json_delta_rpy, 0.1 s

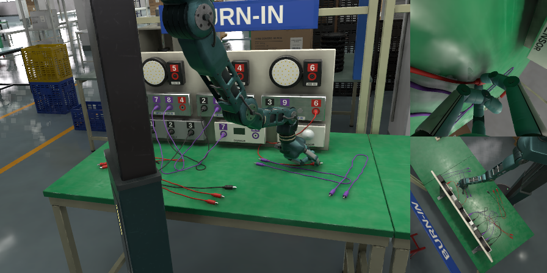R 584 134 8, 68 -18 -71, 68 -18 71, 21, tips 0 30 106, 11 6 149, -12 7 149. Base. Camera -232 -895 676, 32 87 -39, 93 -37 -7

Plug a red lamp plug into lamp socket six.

{"arm": {"grip": 0.12}}
